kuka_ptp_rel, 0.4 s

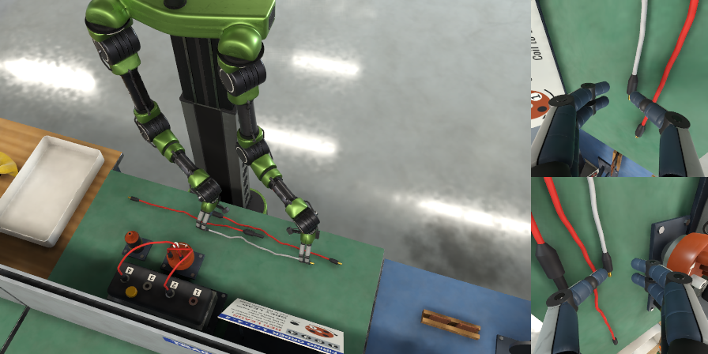R joints -59 8 79 9 -98 65, 334 120 63, 44 -14 -89, 89 -2 45, 33, tips 0 -26 145, 12 24 147, -12 24 147. L joints 54 0 87 -14 -91 -51, 344 555 59, 45 11 -89, -89 3 -45, 28, tips 0 23 146, 12 -22 146, -12 -22 147. Torso joints 824. Base. Camera 1087 631 1852, -50 -16 -85, -31 95 0

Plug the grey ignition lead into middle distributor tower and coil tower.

R: PTP_REL {A1 0.03, A2 0.04, A3 -0.06, A4 0.01, A5 0.01, A6 -0.03}
R: GRIP(32.9)
L: PTP_REL {A1 -4.17, A2 4.11, A3 -7.87, A4 -6.87, A5 -3.14, A6 4.54}
L: GRIP(28.5)
L: SET_index({index_x 0.0, index_y -1.6, index_z 0.1})
